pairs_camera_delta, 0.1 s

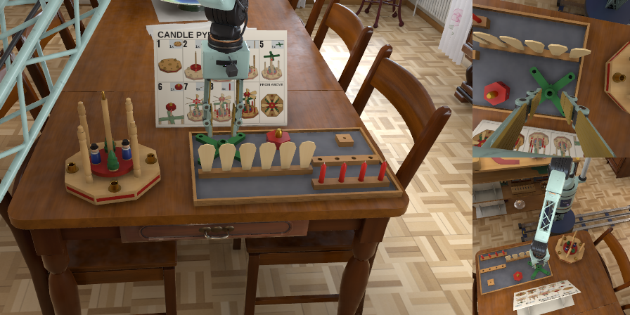R -40 -87 1346, -5 83 55, -99 3 -14, 54. Base. Camera 1544, 4 -82 -57

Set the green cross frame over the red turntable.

position x=+4 y=+11 z=+10 rotation rx=+1.2 ry=+0.8 rz=-0.3 | base forward=+0 left=+0 turn_left=+0.0
